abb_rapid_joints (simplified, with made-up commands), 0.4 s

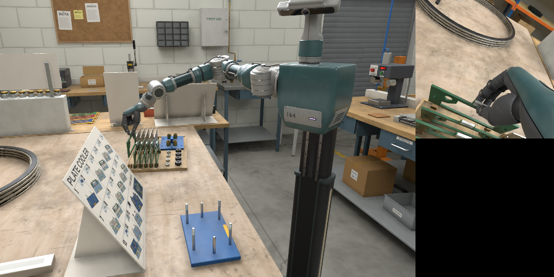R joints 78 113 -95 91 82 -32 32, 340 -680 148, 17 6 -98, 72 -69 8, 0, tips 15 41 124, 23 54 126, 6 55 125, -10 40 61, -21 40 55. Torso joints 794. Base. Camera 1003 459 545, -67 -67 -32, -70 71 0
MoveAbsJ [77.7,113.3,-94.5,91.0,82.3,-32.4,31.6], v10, fine, tool0;
g_MoveTo 0.0;
Set_thumb [14.9,40.8,124.3];
Set_index [23.5,54.4,125.6];
Set_middle [5.7,54.9,125.4];
Set_ring [-9.9,40.0,61.2];
Set_little [-20.8,39.8,55.3];
Set_torso [794.2];
Set_base [0.0,0.0,0.0];

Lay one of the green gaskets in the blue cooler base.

MoveAbsJ [77.6,114.7,-87.8,91.7,84.6,-39.0,29.1], v150, fine, tool0;
Set_thumb [17.0,58.4,117.2];
Set_index [21.6,45.5,122.3];
Set_middle [5.2,47.1,121.5];
Set_ring [-9.9,41.1,57.6];
Set_little [-21.2,40.4,52.4];
